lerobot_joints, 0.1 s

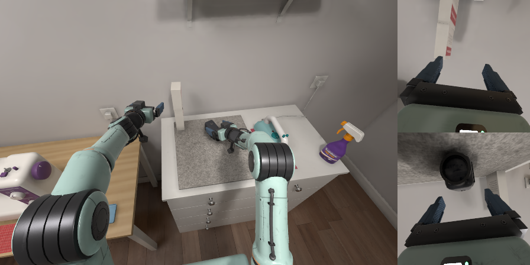R joints -15 40 -33 95 -60 -34 41, 621 -196 97, 83 31 -46, -35 94 0, 94. L joints -52 26 -54 96 113 14 -118, 602 109 296, 90 -24 -36, 26 97 0, 94. Torso joints 330. Camera 32 -12 753, 65 -10 -76, -15 -99 0
{"right_j1.pos": -14.6, "right_j2.pos": 40.1, "right_j3.pos": -33.3, "right_j4.pos": 94.5, "right_j5.pos": -59.8, "right_j6.pos": -33.7, "right_j7.pos": 41.3, "right_grip.pos": 100, "left_j1.pos": -51.6, "left_j2.pos": 26.4, "left_j3.pos": -53.5, "left_j4.pos": 96.0, "left_j5.pos": 113.2, "left_j6.pos": 14.2, "left_j7.pos": -117.9, "left_grip.pos": 100, "t1.pos": 329.7}

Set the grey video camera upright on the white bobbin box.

{"right_j1.pos": -14.6, "right_j2.pos": 40.1, "right_j3.pos": -33.3, "right_j4.pos": 94.5, "right_j5.pos": -59.9, "right_j6.pos": -33.7, "right_j7.pos": 41.3, "right_grip.pos": 100, "left_j1.pos": -46.0, "left_j2.pos": 19.5, "left_j3.pos": -53.4, "left_j4.pos": 101.0, "left_j5.pos": 103.2, "left_j6.pos": 22.6, "left_j7.pos": -117.7, "left_grip.pos": 100, "t1.pos": 329.7}
